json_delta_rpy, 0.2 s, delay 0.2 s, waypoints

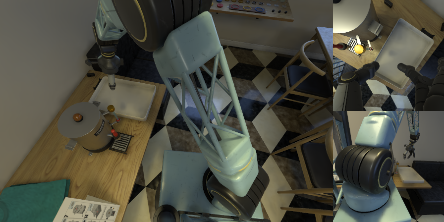R 529 557 307, -6 21 -98, 94 35 2, 49, tips 0 -37 175, 30 124 157, 0 35 178, -30 124 157. Base. Camera 6 209 924, 50 4 -86, 8 -100 0

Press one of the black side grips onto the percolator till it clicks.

{"arm": {"position": {"x": -0.2, "y": 2.0, "z": 0.0}, "rotation": {"roll": 0.0, "pitch": 0.2, "yaw": -0.3}, "thumb": {"thumb_x": 0.0, "thumb_y": -0.1, "thumb_z": -0.1}, "index": {"index_x": 0.0, "index_y": -0.7, "index_z": 0.9}, "middle": {"middle_x": 0.0, "middle_y": 0.1, "middle_z": -0.1}, "ring": {"ring_x": 0.0, "ring_y": -0.4, "ring_z": 0.3}}, "base": {"forward": 113.3, "left": 11.2, "turn_left": 11.7}}
